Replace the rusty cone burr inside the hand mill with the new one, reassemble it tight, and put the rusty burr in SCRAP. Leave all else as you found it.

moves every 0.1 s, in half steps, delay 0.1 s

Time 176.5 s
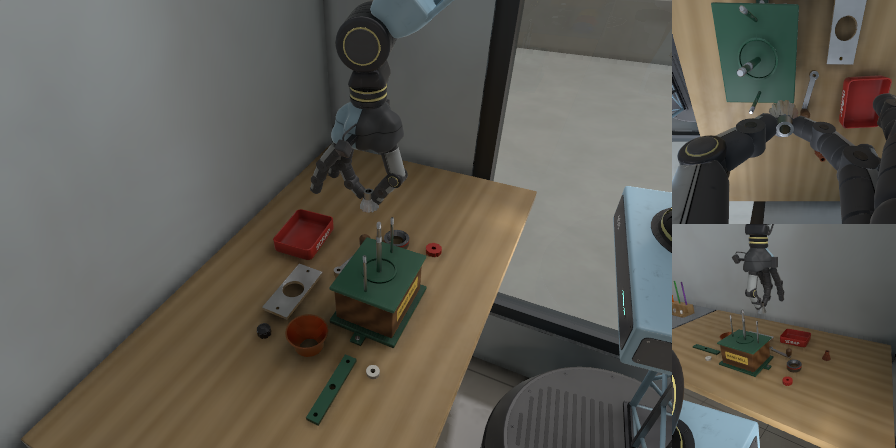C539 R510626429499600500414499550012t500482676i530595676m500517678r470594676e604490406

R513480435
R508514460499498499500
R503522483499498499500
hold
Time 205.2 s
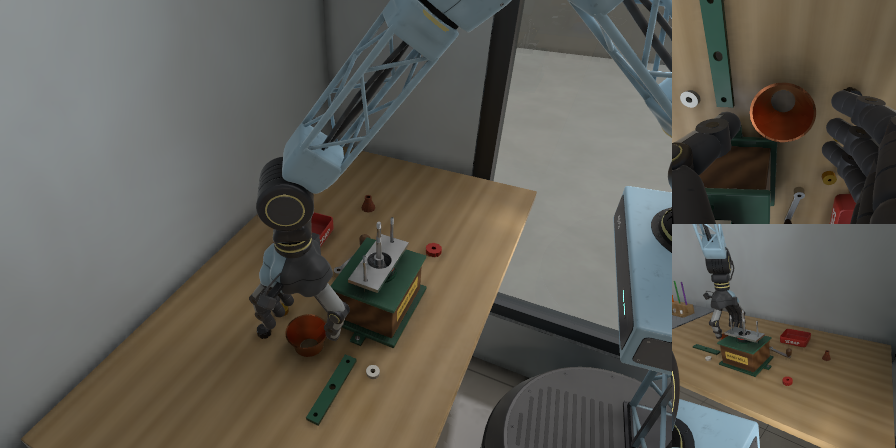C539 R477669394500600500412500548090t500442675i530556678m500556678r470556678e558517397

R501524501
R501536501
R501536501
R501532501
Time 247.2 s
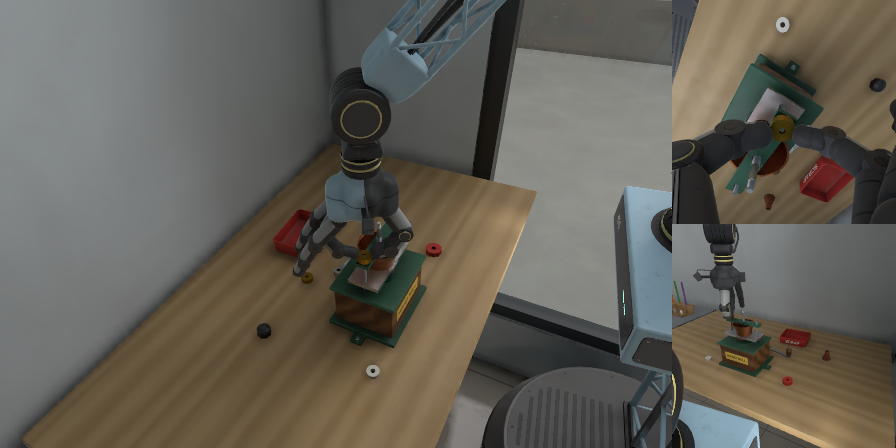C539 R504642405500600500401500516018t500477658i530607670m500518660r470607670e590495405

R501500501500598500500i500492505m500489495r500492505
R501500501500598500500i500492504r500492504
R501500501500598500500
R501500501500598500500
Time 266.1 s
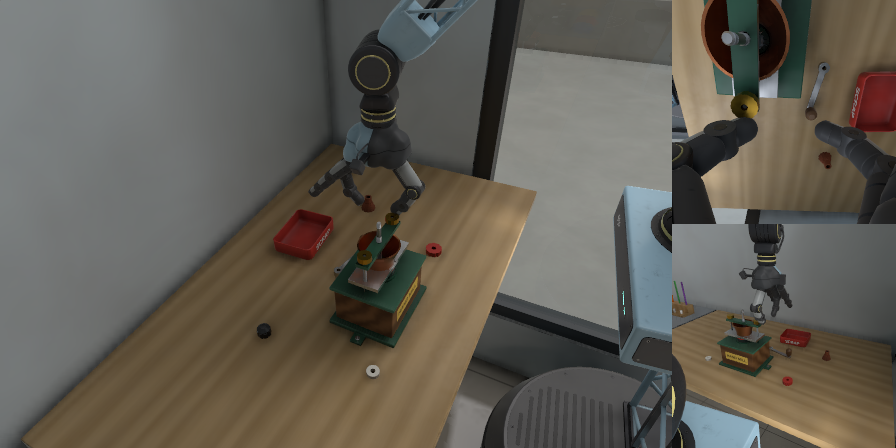C539 R514641438500600500412500548059t500459668i530625657m500542671r470625657e597494415

R485502461
R476502471t500500499
R467500479t500503499
R463500492t500505499
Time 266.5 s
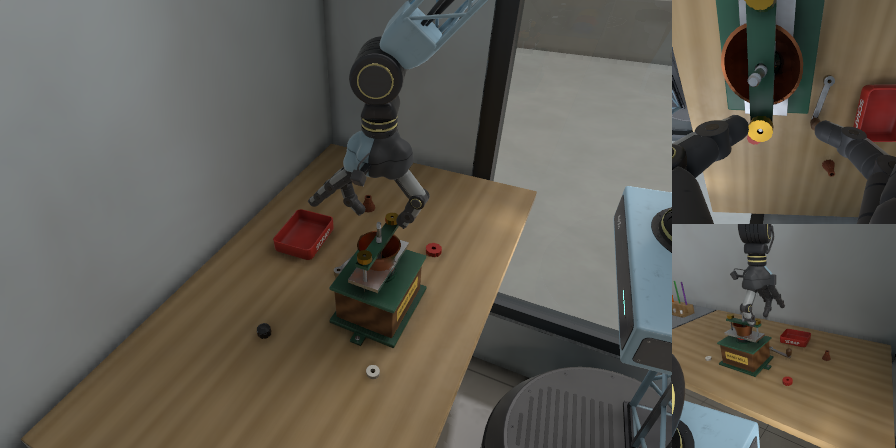C539 R512641431500600500412500548067t500452668i530625657m500542671r470625657e595494413

R463500506t500506499
R471500522t500507499
R479500533
R488496535t500507499
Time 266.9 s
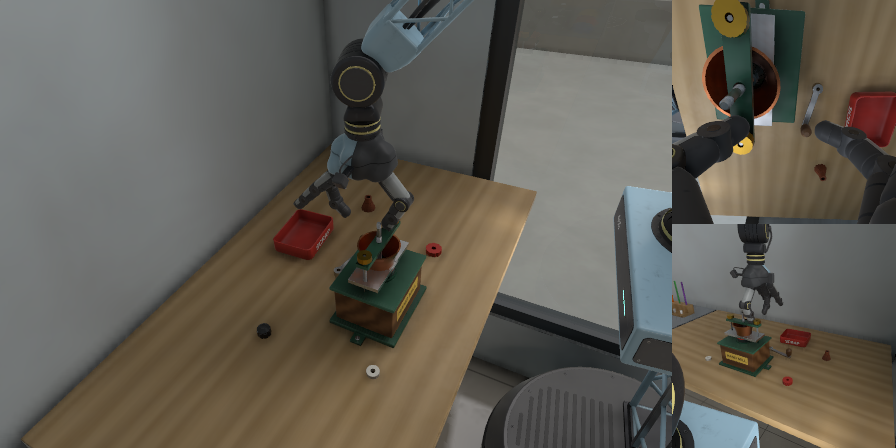C539 R504641432500600500412500548062t500457668i530625657m500542671r470625657e590496415

R492486526
R499482499
R507488467t500498501
R524498459t500496501
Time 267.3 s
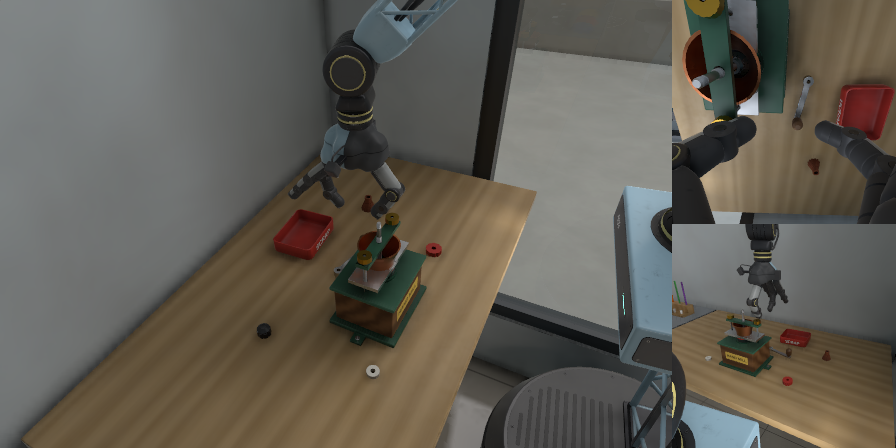C539 R504639434500600500412500548058t500460667i530625657m500542671r470625657e591496415

R538500470t500496501
R556504488t500497501
R571514502
R562518508
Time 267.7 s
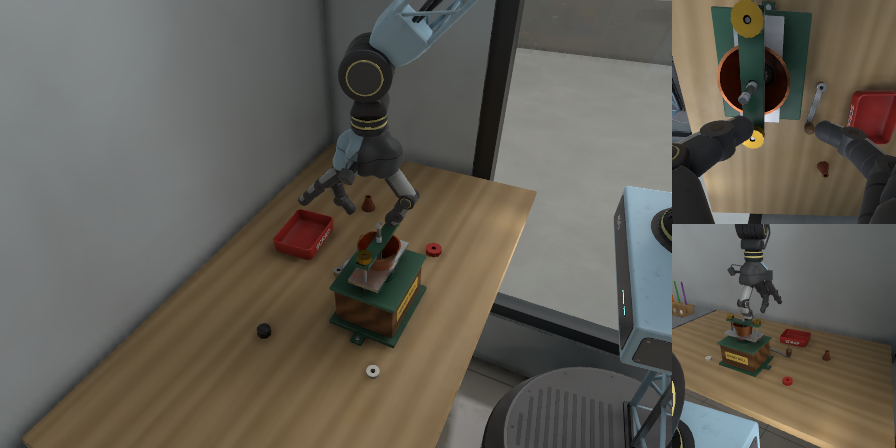C539 R512639429500600500412500548062t500457668i530625657m500542671r470625657e598493412

R535512507
hold
hold
hold
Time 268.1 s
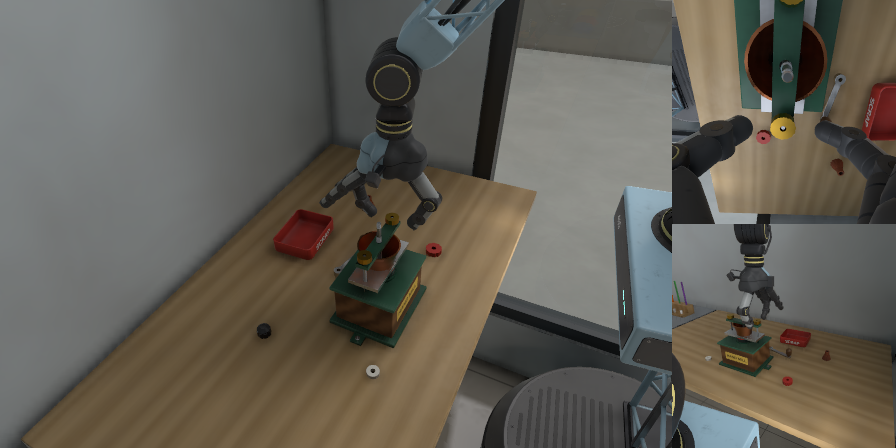C539 R519641430500600500412500548062t500456668i530625657m500542671r470625657e600492412

Rt500502497m500498497
R500502500t500506492m500495493
Rt500505492m500495492
R500502500m500496492
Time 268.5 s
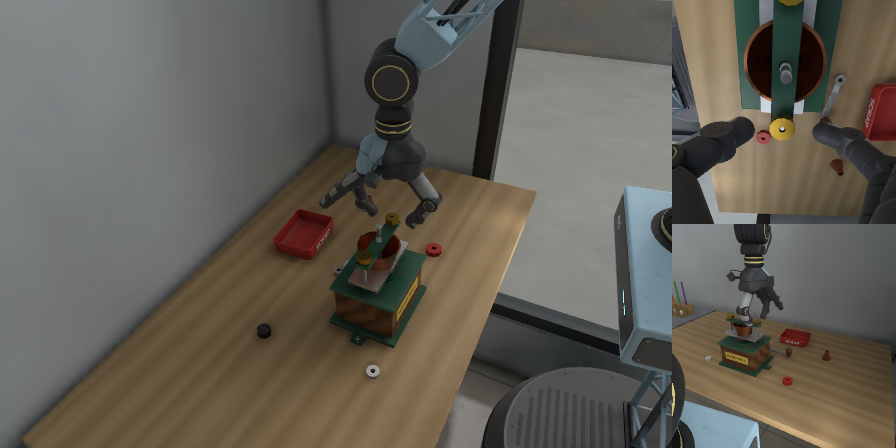C539 R519642430500600500412500548052t500461663i530625657m500537664r470625657e600492412

Rt500501497m500496496
R500502500m500495498
Rt500501499m500495500
R500502500t500502499m500495500
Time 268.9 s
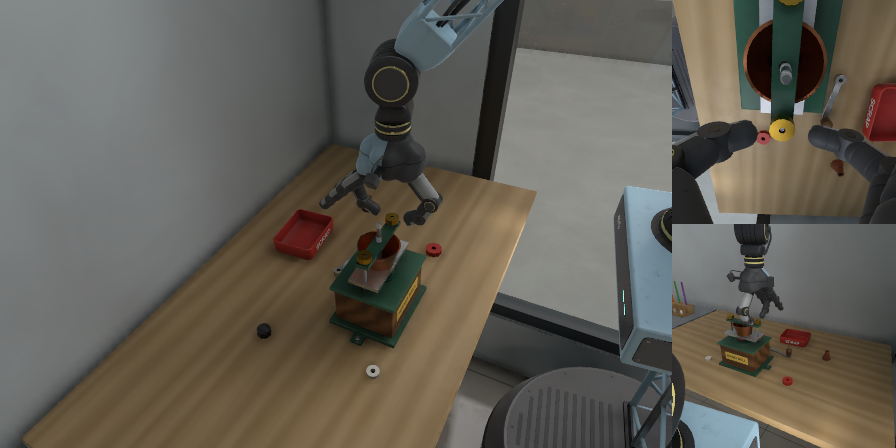C539 R519642430500600500412500548046t500463658i530625657m500532660r470625657e600492412

Rt500503500m500495500
Rt500504500m500495500
Rm500495500
Rt500503500m500495500
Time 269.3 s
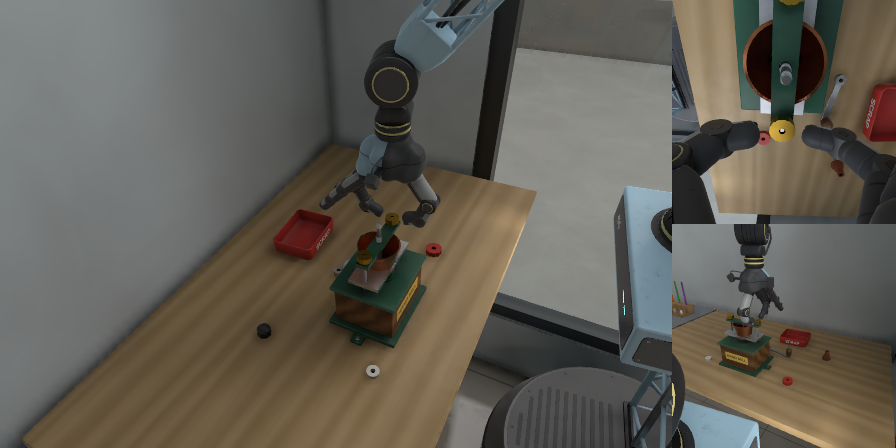C539 R519642430500600500412500548035t500467658i530625657m500525660r470625657e599492412

Rt500506500m500495500
R500500500500494500500m500495500
R500500500500462500500t500505500m500495500
R500500500500428500500t500504500m500495500
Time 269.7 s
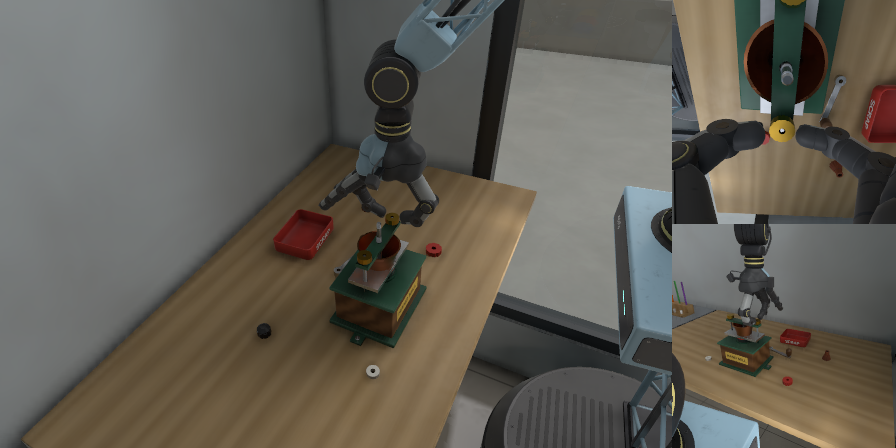C539 R519642430500600500408500539025t500471658i530625657m500520660r470625657e600492413

R500500500500410500500t500504500m500495500
R500500500500406500500t500505500m500498500
R501500499500410500500t500505500m500500499
R501500499500442500500t500505500
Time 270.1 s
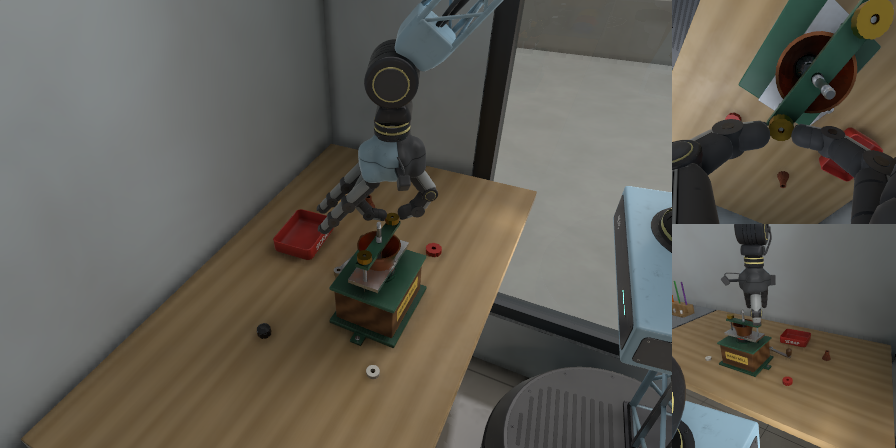C539 R518642430500600500403500477018t500476659i530625657m500517660r470625657e600492416

Rt500505500
R500500500t500501499
Rt500503497i500498502m500495498r500499501
R500500500500504500500i500495504r500497502
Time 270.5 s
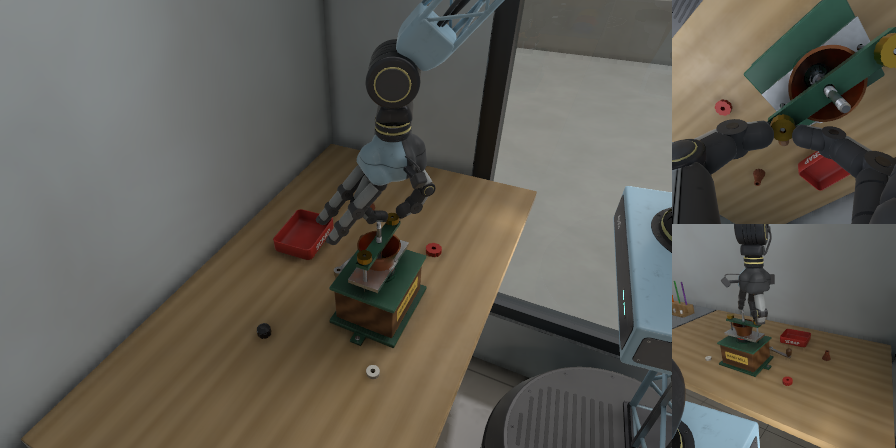C539 R519642430500600500405500467017t500478658i530625657m500518660r470625657e601492417

R500500500t500503498i500495504m500494498r500496503
Rt500504498i500495504r500497503
R500500500500508500500i500494504m500493497r500493505
R500500500500536500500t500505498i500494505m500492497r500493506
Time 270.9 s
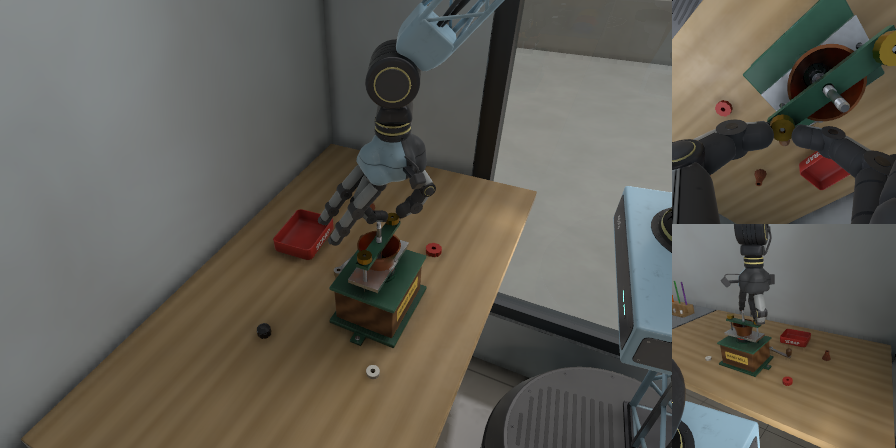C539 R519642430500600500404500472017t500478658i530617663m500518660r470618663e601492417

R500500500500568500500t500506497i500494504m500491496
R500500500500588500500i500496503r500495503
R500500500500594500500t500507497i500496503m500490495r500499501
R501500501500596500500i500497502m500489495r500499500
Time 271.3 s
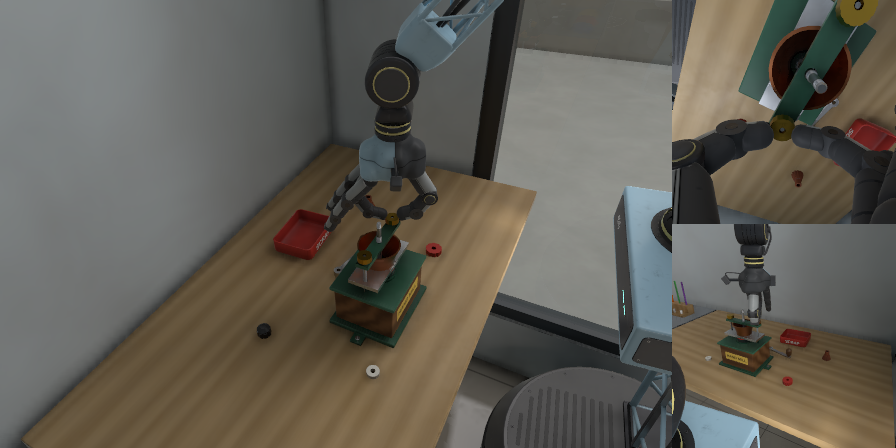C539 R519642430500600500403500524016t500478658i530612667m500517660r470613667e600492414

R501500501500596500500t500508496i500497502m500488494r500497502
R501500501500596500500i500497502m500487494r500498501
R501500501500594500500i500497502m500486493r500496503
R500500500500594500500t500509496i500497502r500496503
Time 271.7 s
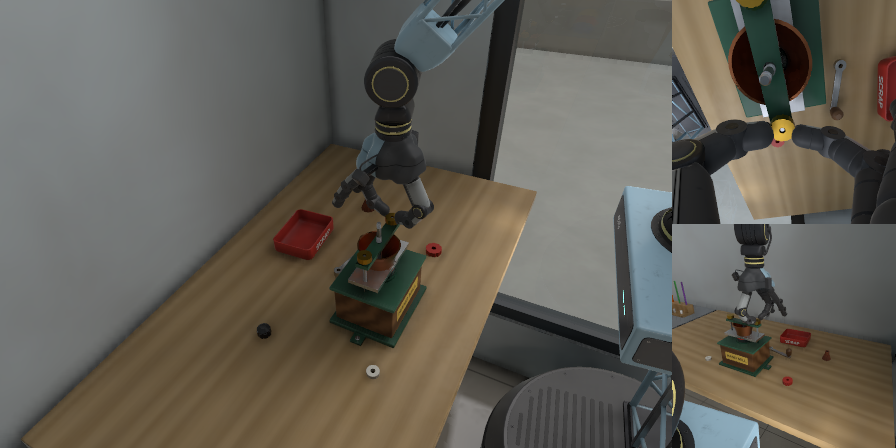C539 R519642430500600500445500583016t500478658i530608670m500517660r470610668e599492410

R500500500500590500500t500510495i500497502m500485492
R500500500500560500500
Ri500497502m500484491
Rt500511494i500497501m500483490
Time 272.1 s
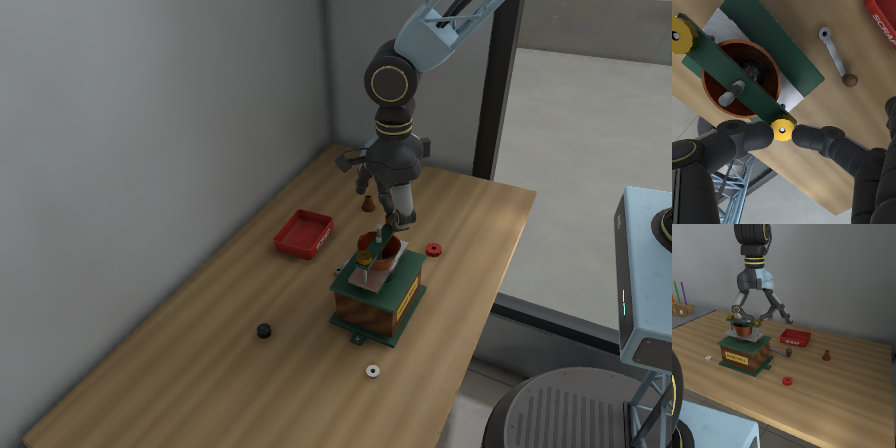C539 R519642430500600499477500597016t500478659i530605671m500517660r470607670e599492408

hold
Rt500512494i500497501m500481490r500499501
Rt500506497i500500501m500490495r500499500
Rt500499500i500502500m500499500r500499500
R500502500501480499500m500501500r500501499
R499502499501444499500t500499500
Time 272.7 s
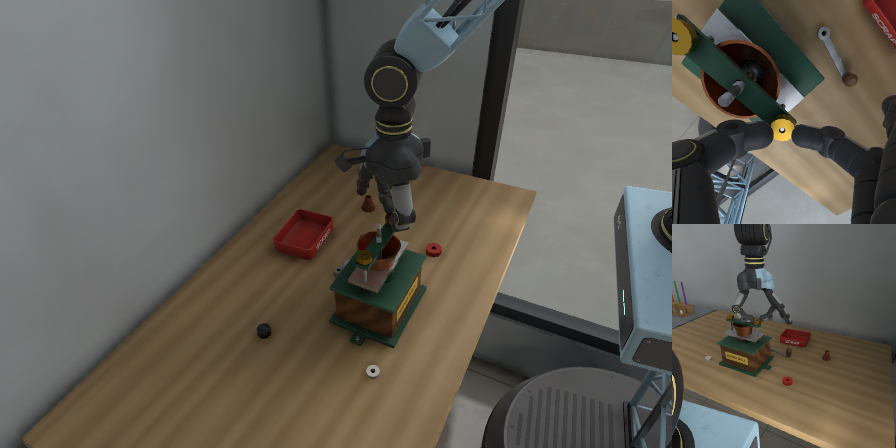C539 R519642430500600500468500595017t500477658i530604672m500518660r470607670e599492408

R499500499500416500500t500498500m500502500r500501500
R500500500500406500500m500502500
R500500500500406500500t500495500m500505500
R500502500500406500500t500496500i500504497r500503498
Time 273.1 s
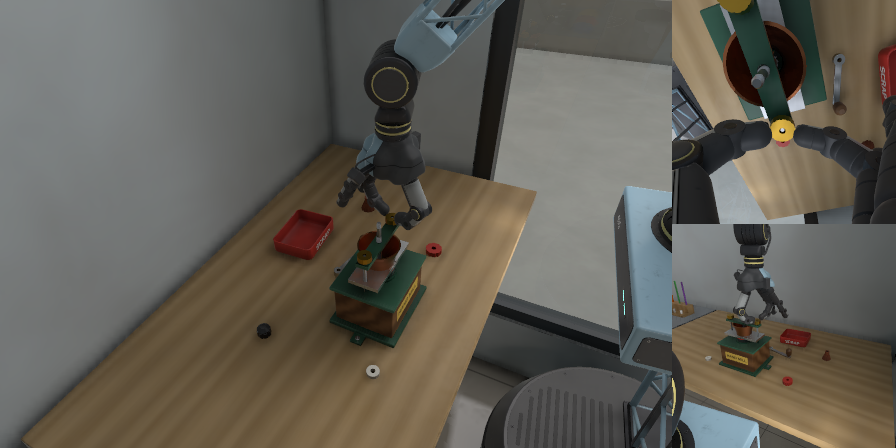C539 R519642430500600500422500562022t500475658i530604672m500520660r470608670e599492411

R500500500500406500500t500498500i500510493r500509494
R500500500500406500500i500512491r500509493
R499500499500406500500t500501500i500514490r500507494
R500500500500406500500i500511491r500506495
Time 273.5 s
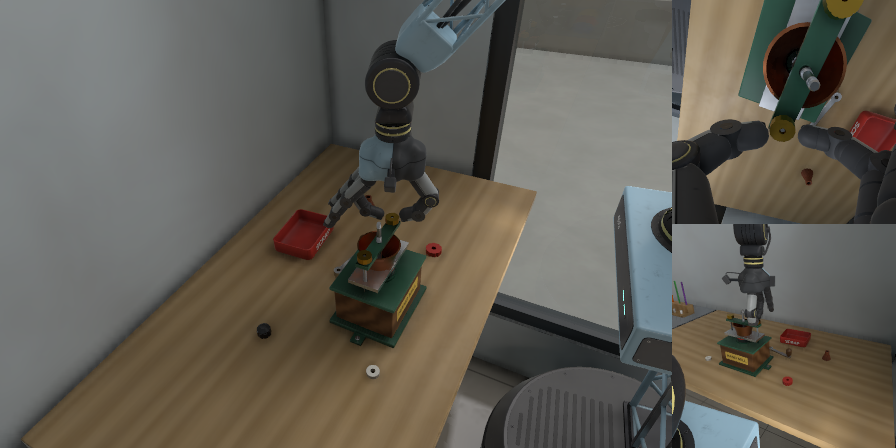C539 R518642430500600500400500501027t500473658i530617664m500524660r470613667e600492415

R500500500500414500500i500507494r500506495
R500500500500446500500i500503497
R500500500i500503497r500506496
Ri500503497
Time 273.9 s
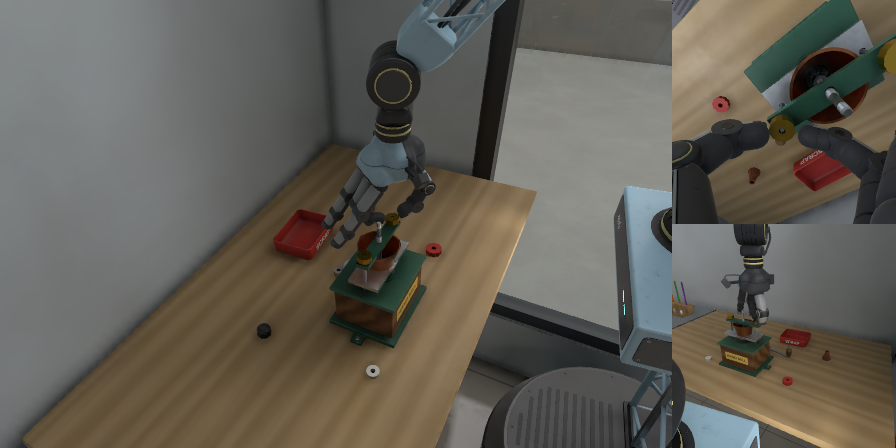C539 R518642430500600500408500461026t500474658i530620661m500524660r470616665e601493417

Ri500503497r500505496
Ri500505495m500499500r500507494
Rt500504500m500496500
Rt500505500m500495500r500503497
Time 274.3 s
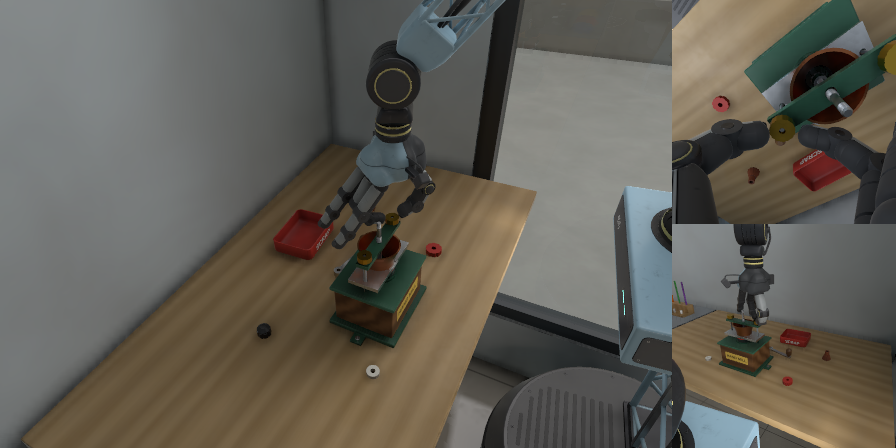C539 R519642430500600500408500462025t500475658i530619662m500523660r470624658e601492417

Rm500495500
R500500500500502500500t500504500m500495500
Rt500499500m500495500
R500500500500502500500t500501498m500496498
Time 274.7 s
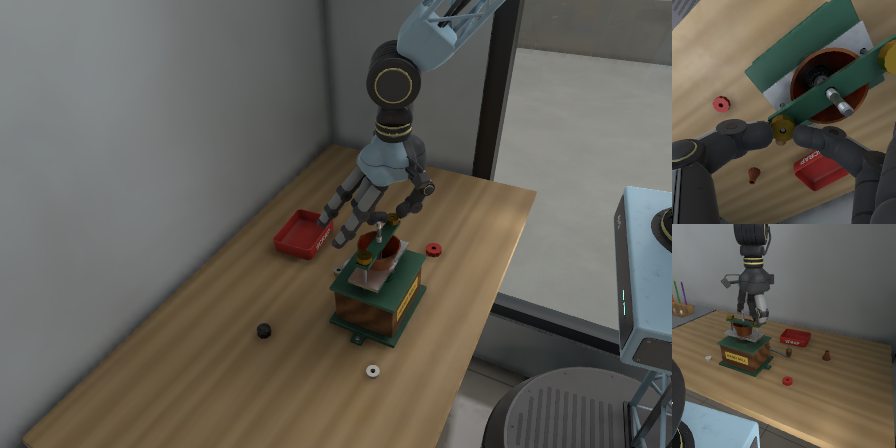C539 R519642430500600500407500463017t500478659i530619662m500518661r470624657e601492417

Rt500502498i500504497m500495497r500496503
R500500500500502500500t500504498i500503498m500494497r500494505
Ri500501499r500494505
R500500500500502500500t500505498m500493497r500495504
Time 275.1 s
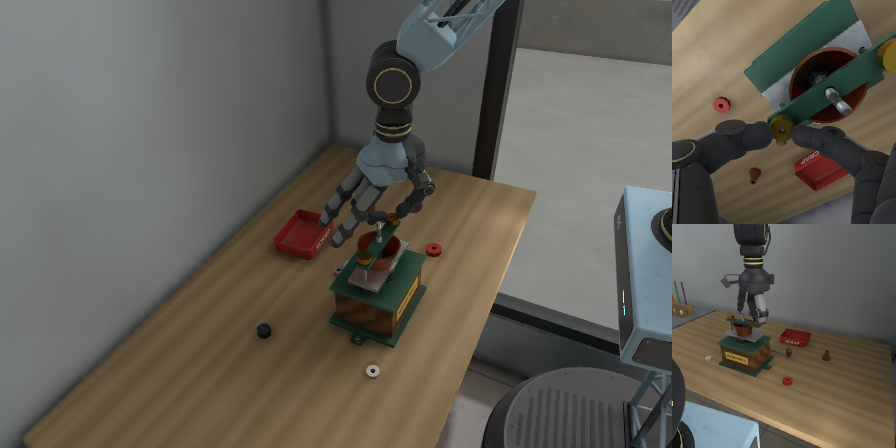C539 R518642430500600500407500464017t500477658i530620661m500517660r470620661e601492417

R500500500500524500500i500499501r500495504
R500500500500560500500t500506497m500492496r500495504
R501500501500586500500i500500499m500491496r500496503
R501500501500596500500t500507497i500499501m500490495r500496503
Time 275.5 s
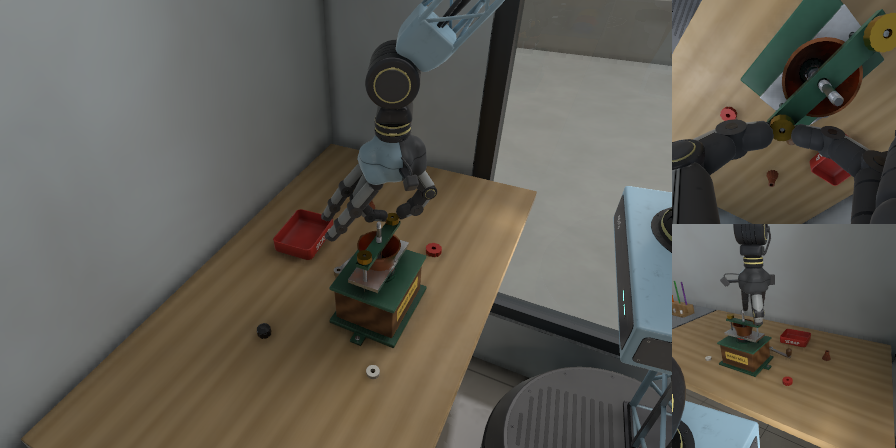C539 R518642430500600500400500497017t500477658i530618663m500518660r470614665e600492415

R501500501500596500500
R501500501500598500500t500508496i500495504m500488494r500496502
R501502501500598500500i500498502m500487494r500497502
R501502501500598500500t500509495m500486493r500497502
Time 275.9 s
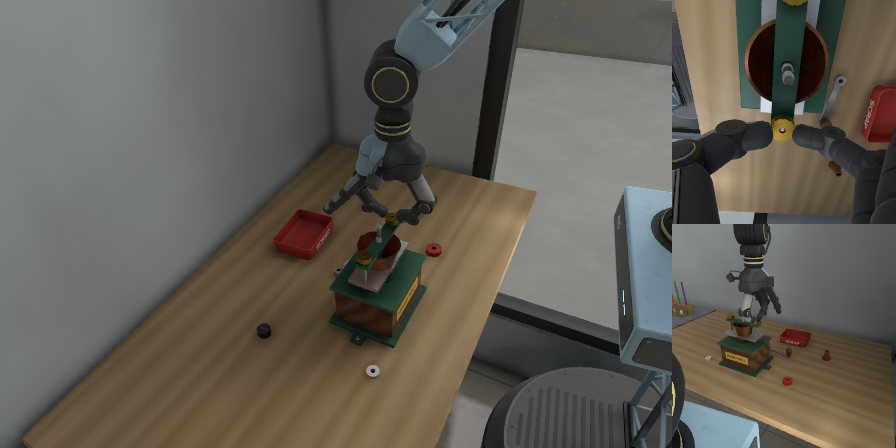C539 R519642430500600500420500561017t500478658i530614666m500518660r470610668e599492411

R501502501500596500500i500501499m500486493r500497502
R501500501500598500500
R501500501500586500500t500510495i500498501m500485492r500497502
R501500501500552500500i500496503m500484491r500497502
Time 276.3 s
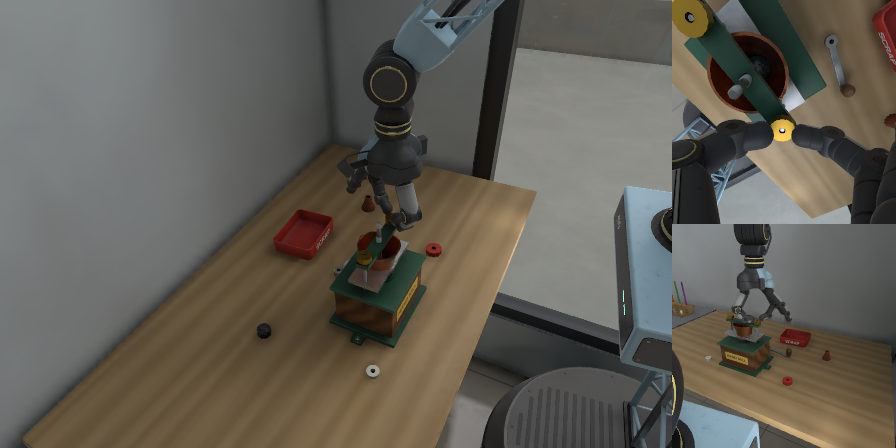C539 R519642430501600500473500596017t500478659i530614666m500518660r470607670e598492408

R500500500501520501500t500511494i500495504m500483491r500497502
R500502500i500494504m500482490r500497502
Rt500512493i500498501r500497501
Rt500511494i500501499
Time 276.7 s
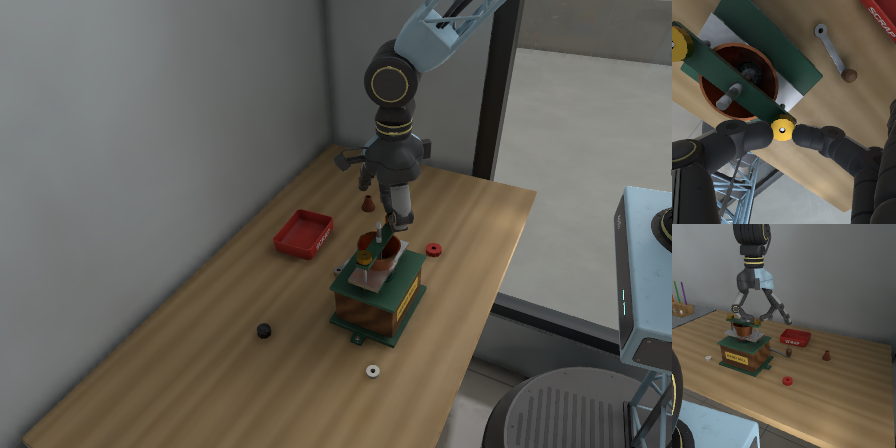C539 R519642430500600500482500598017t500478659i530608670m500518661r470602673e599492407

Rt500505497m500492496r500500499
R500502500500500500500t500499500i500501500m500499500r500502499
Rm500501500
Rt500499500
Rt500498500m500502500
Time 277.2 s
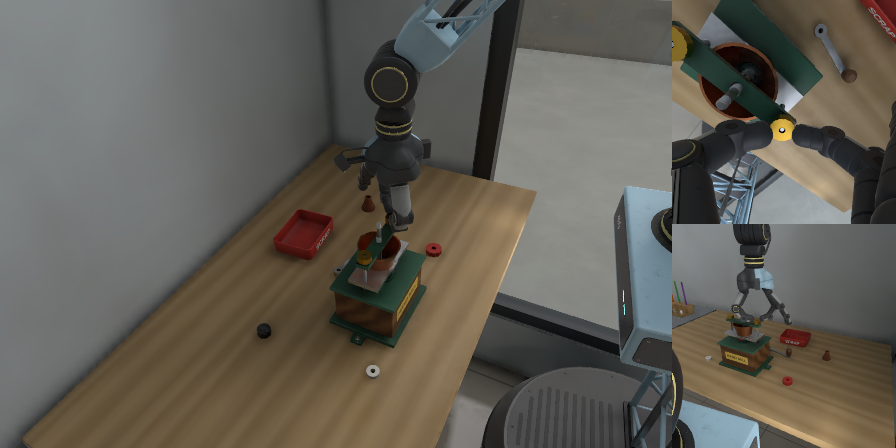C539 R519642430500600500481500598018t500477659i530611668m500518661r470604672e599492407

R500500500t500497500m500503500
R499484499500498500500t500495500i500503498m500507500r500504498
R499462496500494500500t500498500i500508494m500505500r500511493
R496456490500482500500i500511491m500503500r500514490
R493466485500470500500t500501499i500510492r500514490
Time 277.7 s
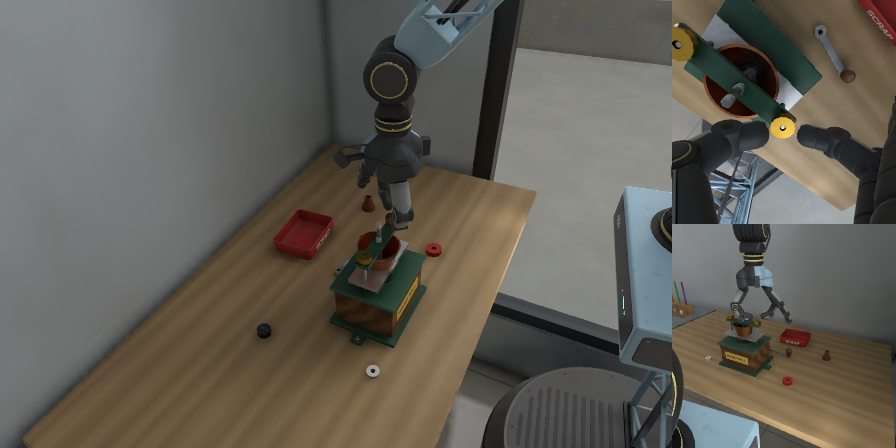C539 R519637430500600501479499598027t500473659i530615665m500524661r470611668e602491406

R488480483499464499500i500505496r500510492
R488488480499462499500i500505496r500506495
R490494482500462500500i500504496r500503497
R488498480500460500500m500499499
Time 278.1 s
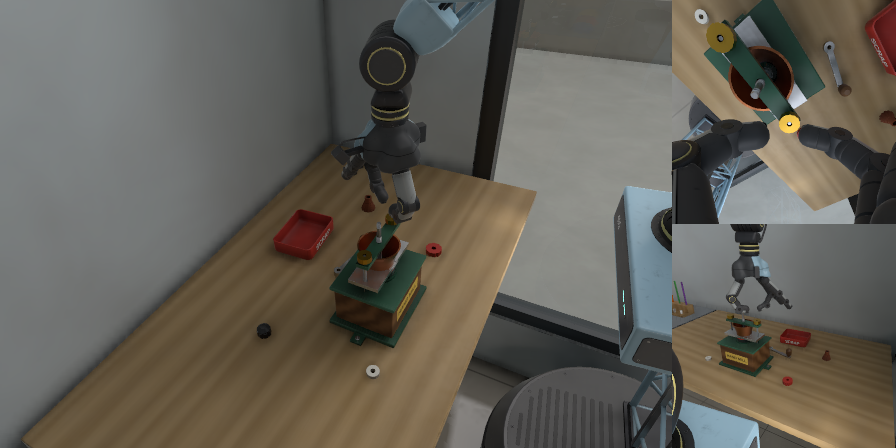C539 R517633426500600500455500589027t500474658i530621660m500524661r470623658e603491406

R490500479500460500500i500504496
R490500479500462500500r500501499
R490500479500462500500
R490498482500462500500
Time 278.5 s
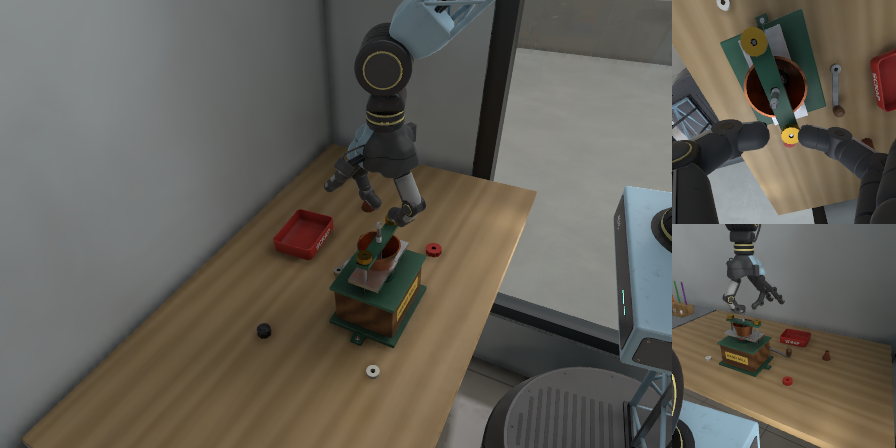C539 R514633421500600500430500571026t500474658i530621660m500523660r470624657e602491406

R488500483500462500500
R490500482500462500500
R488500480500462500500i500505496
R488498480500460500500
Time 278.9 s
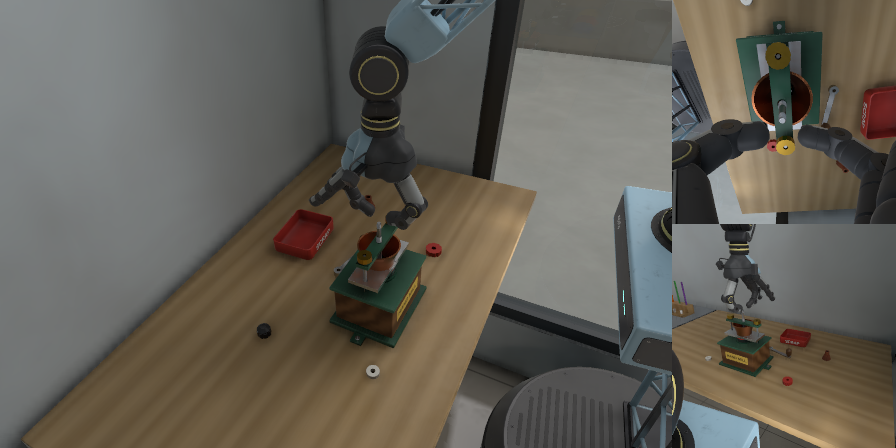C539 R512633418500600501415500553026t500474658i530621660m500523660r470624657e601491407

R488498480500460500500i500503497
R490500479499462499500
R491500480499462499500
R490500482500462500500
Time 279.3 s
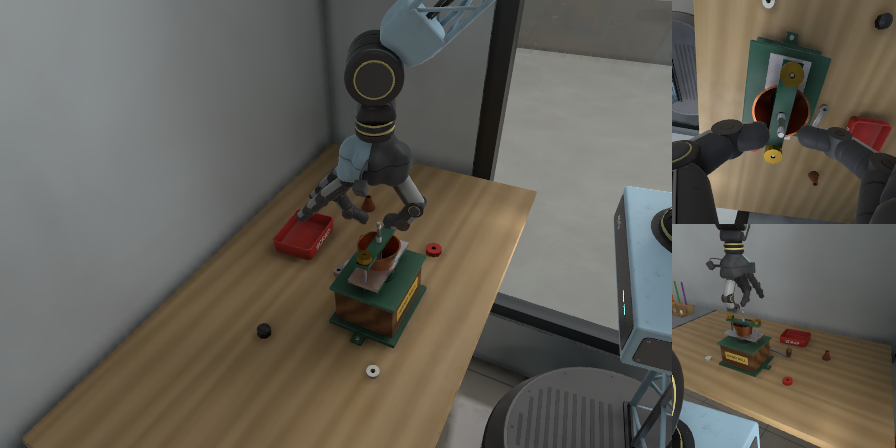C539 R510633414501600500404500528026t500474658i530625657m500523660r470624657e599492407

R490498482499462501500
R488498480499462501500
R488500480500462500500
R488502480500462500500
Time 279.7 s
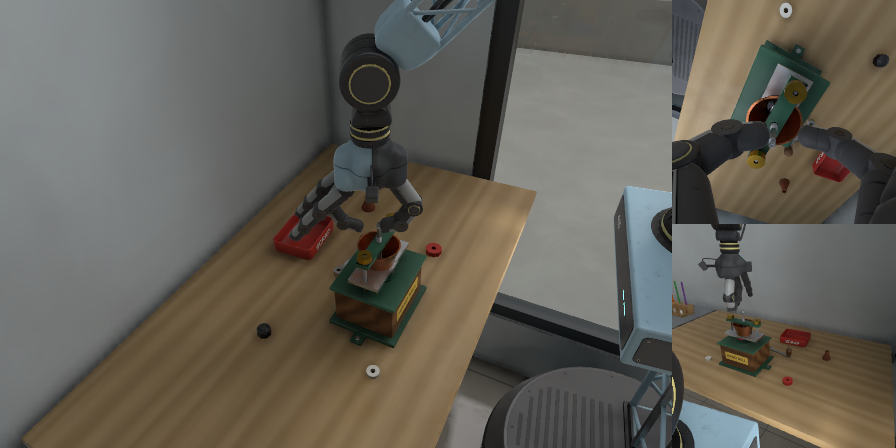C539 R508633410500600500400500501026t500474658i530625657m500523660r470624657e598492408

R490504479500462500500
R490508482500462500500
R491520483500464500500
R491534483500468500500
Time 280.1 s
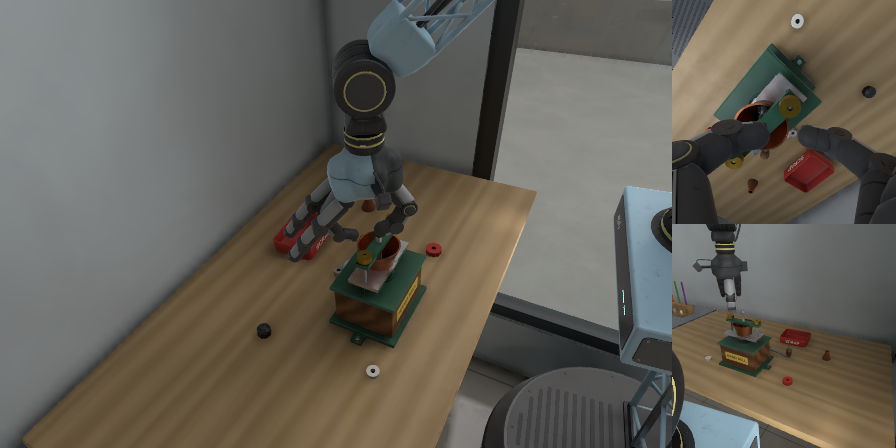C539 R506634406500600500403500474026t500474658i530625657m500523660r470625657e595493408

R494540489500478500500
R497536494e476512513
R500524500
hold
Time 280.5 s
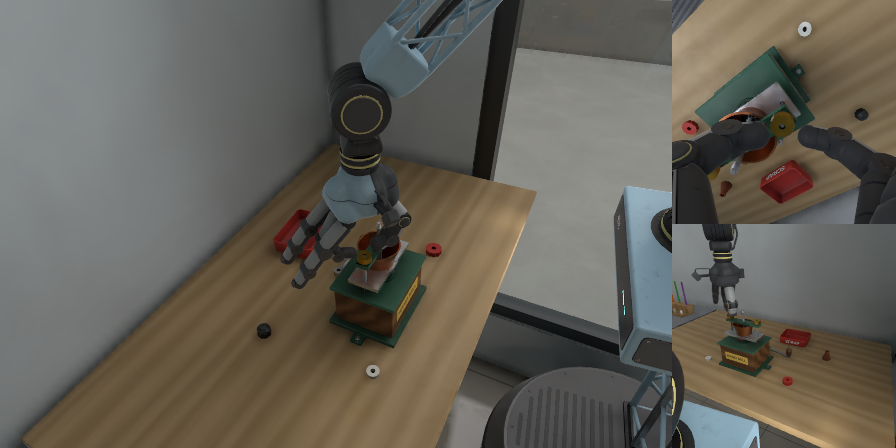C539 R505642404500600501408501462026t500474658i530625657m500523660r470625657e590496410

hold
hold
hold
Rt500502500m500498500
Rt500505500m500495500
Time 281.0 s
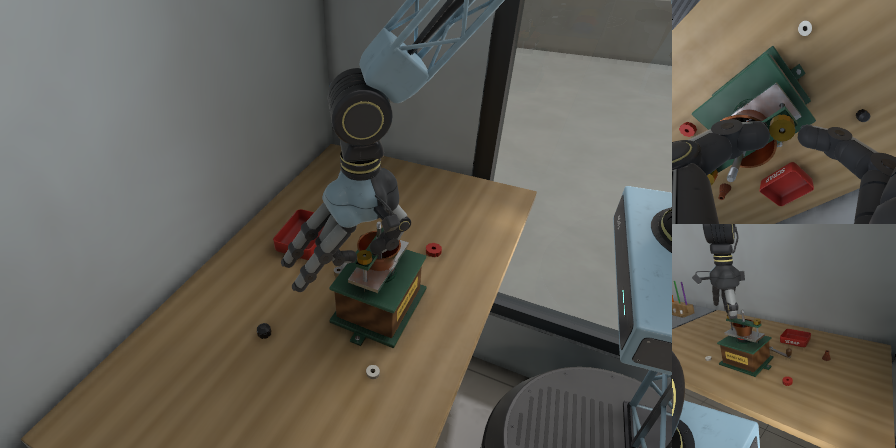C539 R504642405500600500408500462025t500474658i530625657m500523660r470625657e590496410

hold
R501500501500502500500t500504500m500495500
Rt500499500m500495500
R500500500500502500500m500499500
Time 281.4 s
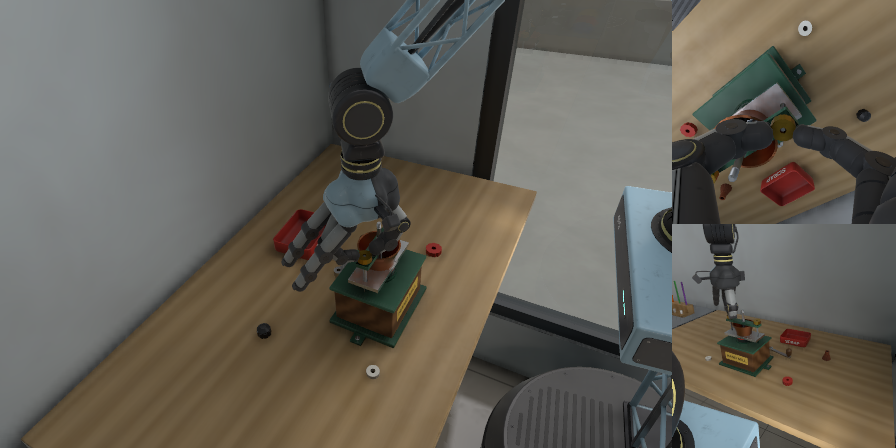C539 R505642405500600500407500463018t500478658i530625657m500519660r470625657e591496410

R500502500500502500500t500504497i500497503m500492496r500497503
Rt500509495i500493506m500485491r500495505
R500500500500502500500t500513493i500493506m500479488r500493506
R500500500500508500500i500492506r500492506
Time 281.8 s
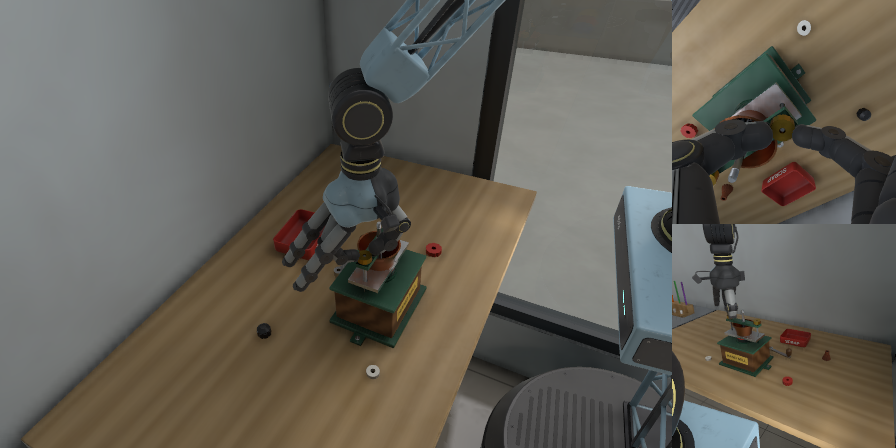C539 R504642405500600500407500464018t500477658i530620661m500518660r470620661e591496410

R500500500500538500500t500514493i500492506m500478487r500492506
R501500501500572500500i500492506r500492506
R501500501500592500500i500492505r500492505
R501502501499598501500i500492505r500492505
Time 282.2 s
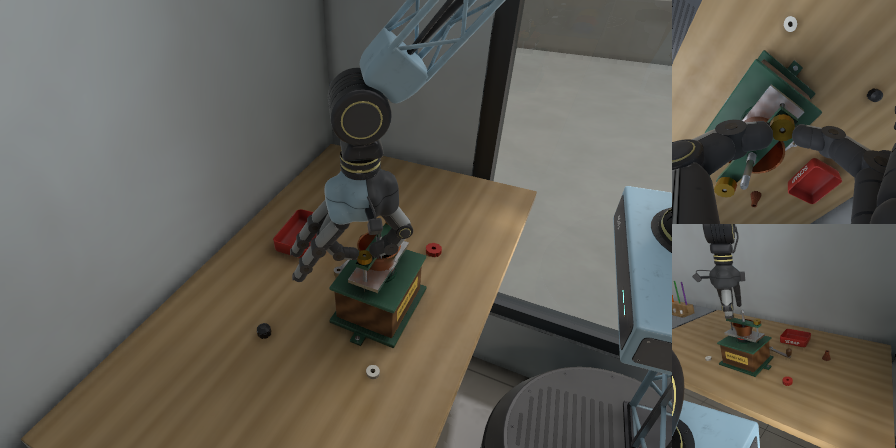C539 R505642405500600500400500503017t500478658i530610668m500518660r470610668e590496407

R501502501499598501500i500492505r500492505
R501502501500598500500i500492505r500492505
R501502501500598500500i500492504r500492505
R501502501500600500500
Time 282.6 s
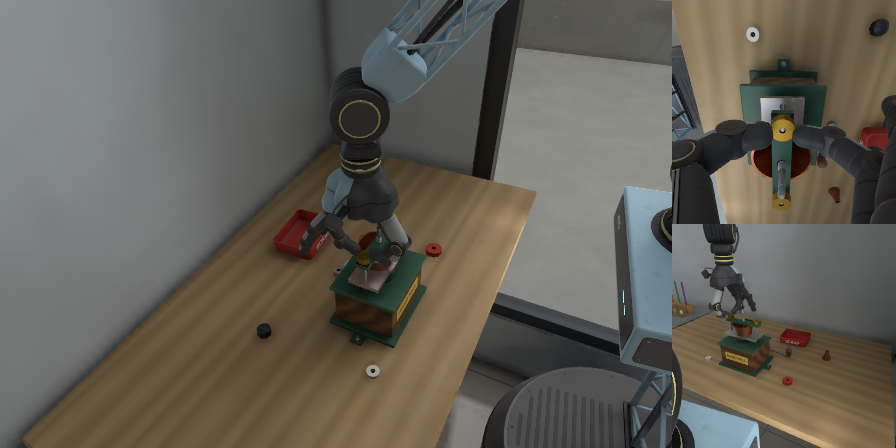C539 R504642405500600500424500565018t500477658i530601674m500518660r470601674e590495403

R503500503500600500500
R503502500500598500500i500496501r500499500
R501500499501574501500
R500500500500538500500
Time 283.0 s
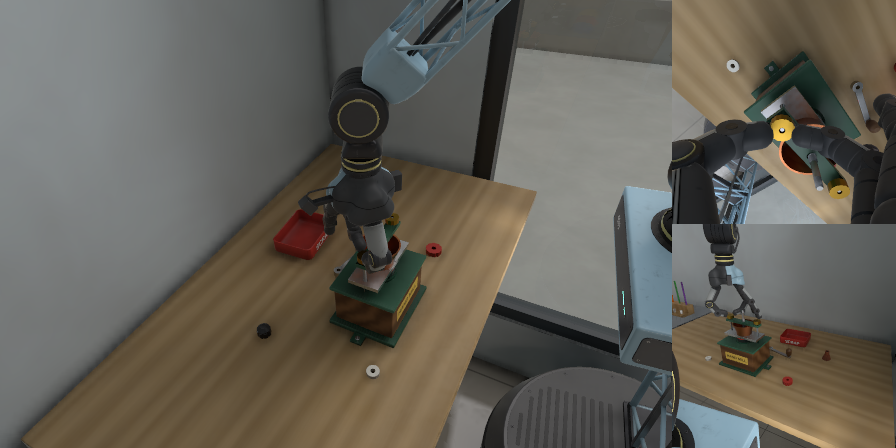C539 R505642405500600500477500597017t500478658i530595676m500518660r470598675e591495398

R500502500t500514492r500498500
R500502500500502500500
Rr500497501
hold
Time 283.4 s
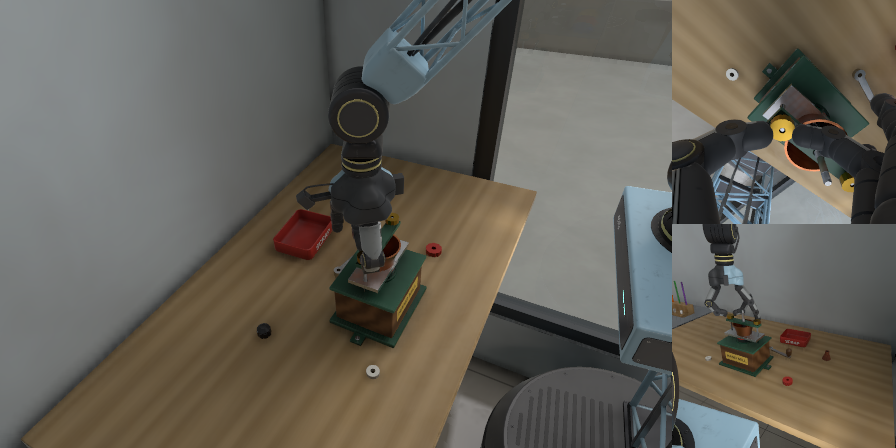C539 R505642405500600500481500598017t500477659i530594676m500518660r470595676e590495398

Rt500510494m500484491r500499500
Rt500503499m500495498r500501500
Rt500499500m500500501
Rm500501500
Rt500499500
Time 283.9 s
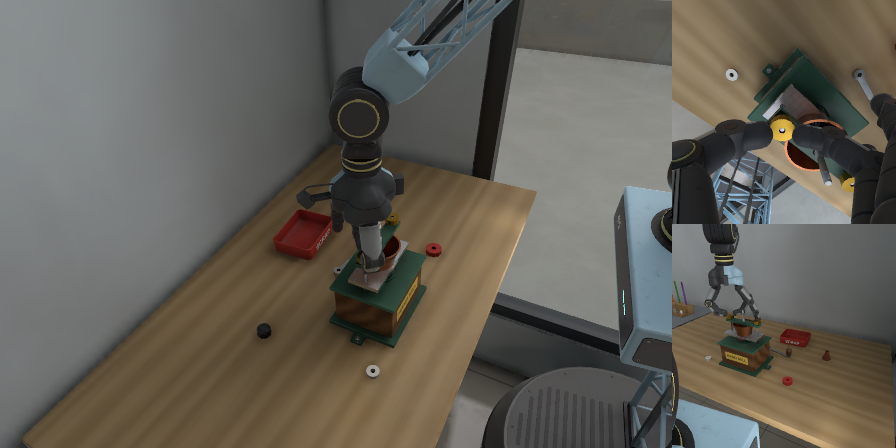C539 R505642405500600500482500598018t500477659i530594676m500518660r470596676e590495398

Rt500498500m500502500
R501494501t500496500i500504498m500505500r500503498
R501472501500498500500t500493500i500513494m500509500r500513493
R504448507500496500500t500493500i500520489m500510500r500517490
R517434522500486500500m500506500r500516490
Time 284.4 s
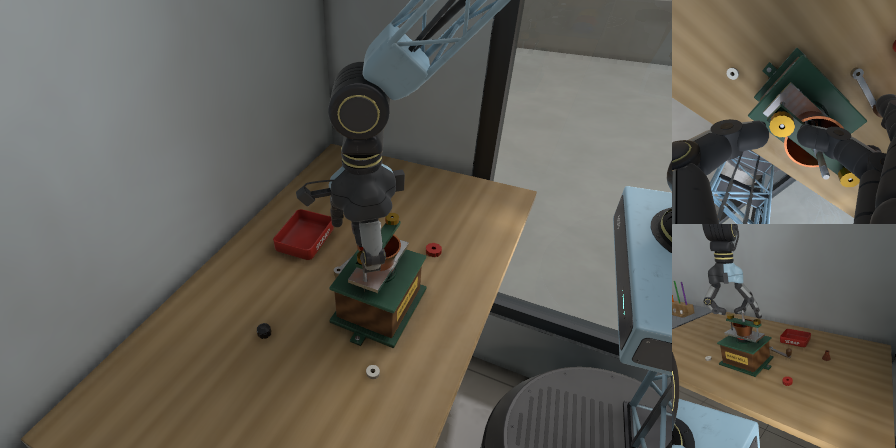C539 R505637405500600500481500598032t500471658i530606671m500526660r470606670e594494398

R530440538500474500500i500515490r500515489
R540466550500466500500t500499500i500511491r500512491
R543494553501462499500i500509493
R540516556501462499500r500505496
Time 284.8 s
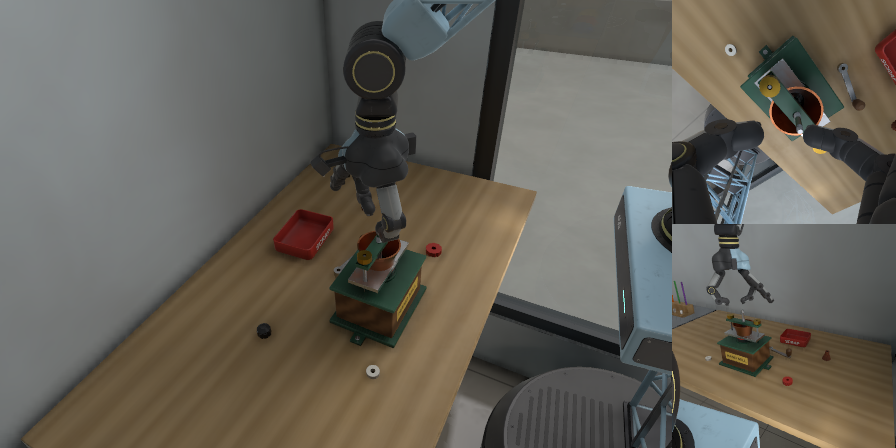C539 R512629414499600500461500592037t500469658i530622659m500529660r470622659e604490402

R543524556501460499500
R544524557500462500500
R544524555500462500500
R544524555501462499500
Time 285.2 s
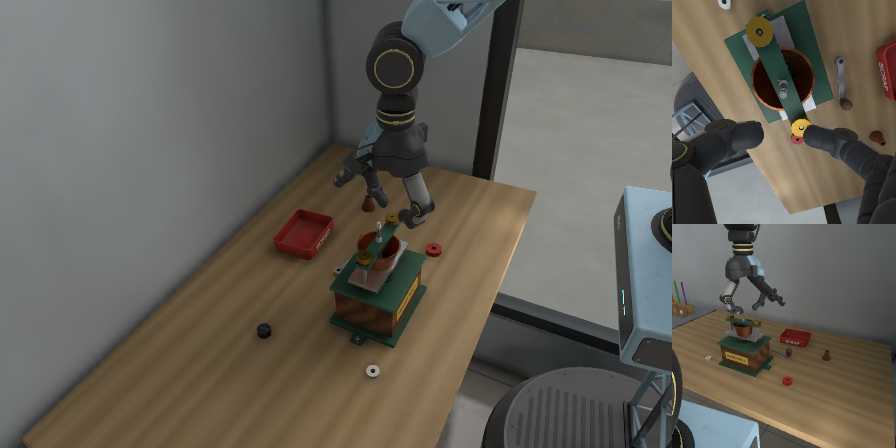C539 R521634425500600500437500578037t500469658i530624657m500529660r470624657e606490405

R542526555501460499500i500500499
R543526556501462499500
R543528556500462500500i500501499
R544534557500462500500
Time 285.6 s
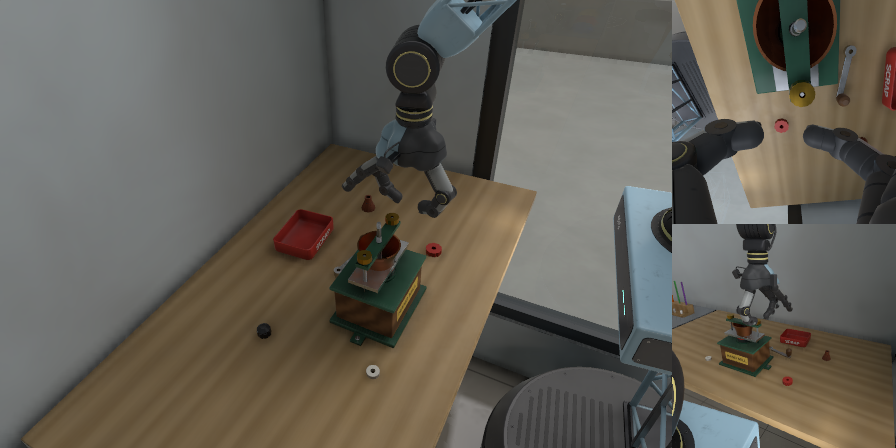C539 R531640438500600500416500555037t500469658i530625656m500529660r470624657e608489409

R543540556500462500500
R543550556501462499500
R543560553501462499500
R540578550500464500500
